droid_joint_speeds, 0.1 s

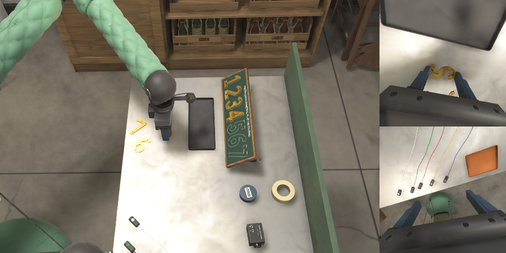R joints 108 51 -84 117 -71 102 -111, 635 -199 179, 0 0 -100, 0 -100 0, 110. L joints 121 60 -120 115 102 -81 55, 687 338 12, 0 0 -100, 7 -100 0, 59. Torso joints 454. Camera 852 -358 1071, -7 55 -83, 100 8 -3

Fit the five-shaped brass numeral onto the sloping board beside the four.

[0.00, 0.00, 0.00, 0.00, 0.00, 0.00, 0.00, 0.00, 0.04, 0.00, 0.05, -0.02, 0.05, -0.07, -0.01, 0.60, 0.000]
